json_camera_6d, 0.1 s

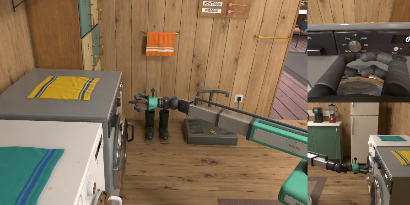R -128 -2 1467, -100 -2 -5, -4 -46 89, 0, tips 0 0 147, 18 11 109, -18 11 108, -18 -11 108. Camera 1427, 4 -89 -44
{"arm": {"position": [-0.128, -0.002, 1.467], "rotation": [0.045, -0.890, -0.453, -0.036, -0.455, 0.890], "gripper": 0.000, "thumb": [0.000, 0.000, 0.147], "index": [0.018, 0.011, 0.109], "middle": [-0.018, 0.011, 0.108], "ring": [-0.018, -0.011, 0.108]}}

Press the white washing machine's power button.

{"arm": {"position": [-0.125, 0.019, 1.417], "rotation": [0.057, -0.890, -0.453, -0.042, -0.456, 0.889], "gripper": 0.000, "thumb": [0.000, 0.000, 0.147], "index": [0.018, 0.012, 0.109], "middle": [-0.018, 0.011, 0.108], "ring": [-0.018, -0.011, 0.108]}}
